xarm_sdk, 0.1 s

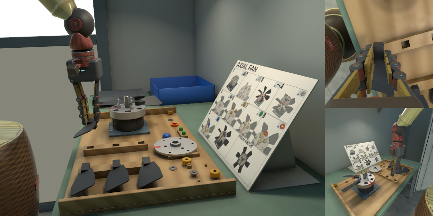R 396 -50 127, 2 6 -100, 95 -31 0, 19. Base. Camera 416 -909 387, 23 93 -28, 97 -24 -3
arm.set_servo_cartesian([395.8, -49.5, 127.3, -179.9, -3.3, 71.7])
arm.set_gripper_position(123)
base.move(0.0, 0.0, 0.0)

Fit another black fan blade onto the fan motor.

arm.set_servo_cartesian([414.4, -4.8, 149.8, -179.7, -3.0, 51.5])
arm.set_gripper_position(74)
base.move(-0.1, 0.0, 0.0)
